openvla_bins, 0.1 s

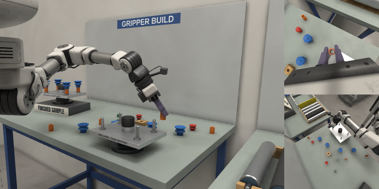R 82 66 836, 55 81 18, 9 16 -98, 20. Base. Camera 335, 2 -99 -16

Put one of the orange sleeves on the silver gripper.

126 124 123 128 120 127 0 128 128 128
